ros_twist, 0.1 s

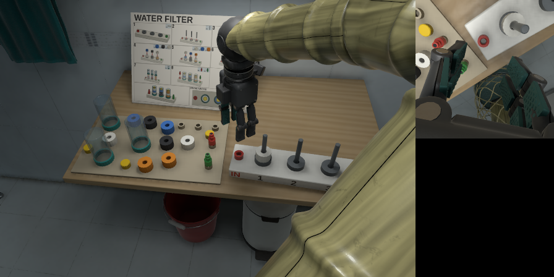R 718 -150 169, 0 0 -100, -65 -76 0, 58. Base. Camera 159 -322 722, 63 29 -72, 36 -93 -6

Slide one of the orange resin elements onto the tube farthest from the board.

twist: {linear: {x: -0.062, y: 0.213, z: -0.095}, angular: {x: -0.01, y: 0.04, z: -0.31}}
gripper: {position: 0.058}
cmd_vel: {linear: {x: 0.000, y: 0.000}, angular: {z: 0.00}}
